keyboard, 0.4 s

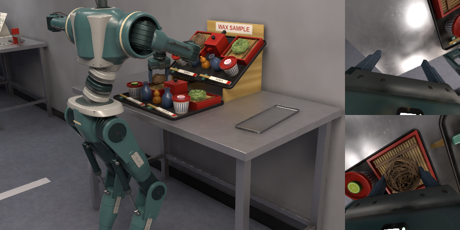R -93 531 2090, -9 98 19, 90 0 43, 80. L -329 436 2225, 0 100 0, -7 0 -100, 110. Base. Camera 606, -1 33 94, 100 3 0

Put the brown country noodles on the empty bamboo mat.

R> a1 f30 s1 z16
